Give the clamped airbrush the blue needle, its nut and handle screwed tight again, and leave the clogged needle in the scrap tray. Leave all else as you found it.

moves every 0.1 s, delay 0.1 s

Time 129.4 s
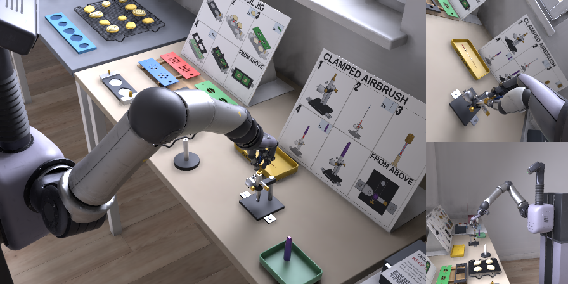C537 R525707502499600500585501552002t512532604i520546606m504547605r492536547e468618444

R501499501500568499500
R501499501500569499500e482511559
R500499501500570499500
R499499501500570500500i499497499m500498499e505525545
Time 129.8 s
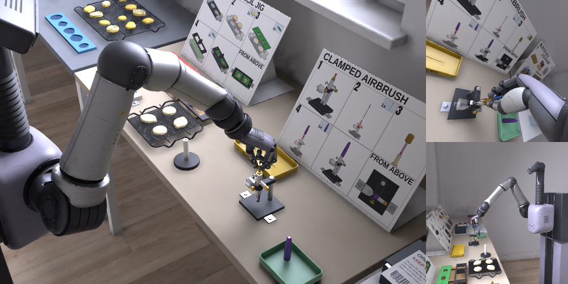C537 R526707502500600501597500475002t513530605i520545605m505545604r492537546e460620466

R499499501499570500500
R499499501499570500500e521535534
R499500501500569501500t501509497i499498499
R499500501500564501500t500503499i500499500m500499500
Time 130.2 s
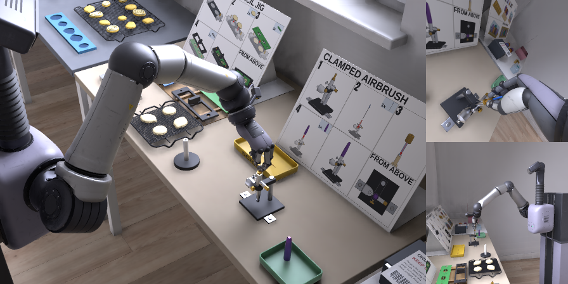C537 R526707502501600500546500411002t512531605i520545605m505546605r492537546e465631478

R499499500500555501500t500499500i500501500m500500499
R499499500500526501500t501497501i500502500m500501500
R499500500500492500500t501496500i500503499m500502499
R498499500500462500500t501495500i500504500m500503500e483478491
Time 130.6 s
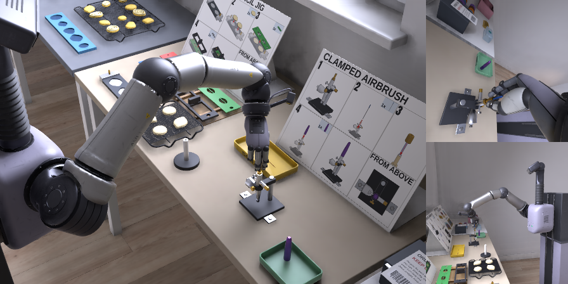C537 R526707502500600500496500400006t512529605i520547605m504548605r492537546e470637481

R498499501500445500500i500506500m500505500r500499503
R498499501500437500500t500498500m501505501r500499504
R498499500500435500500m501503500r500499505e477465472
R497499500499435500500r500499505
